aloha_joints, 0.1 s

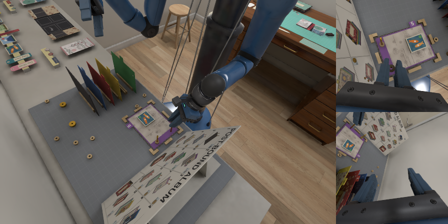R joints 23 6 139 68 -107 64, 450 -158 363, 47 77 -44, 39 28 88, 75. L joints 6 -25 132 17 -82 146, 371 179 99, 44 -25 -86, -49 -87 0, 17. Torso joints 717. Base. Camera 651 390 670, -43 -37 -82, -74 67 8
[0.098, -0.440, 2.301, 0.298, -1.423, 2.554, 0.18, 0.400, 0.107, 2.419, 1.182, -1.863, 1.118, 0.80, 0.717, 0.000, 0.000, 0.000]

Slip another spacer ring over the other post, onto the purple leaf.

[0.092, -0.437, 2.288, 0.296, -1.412, 2.557, 0.08, 0.401, 0.107, 2.420, 1.183, -1.863, 1.118, 0.80, 0.717, 0.000, 0.000, 0.000]
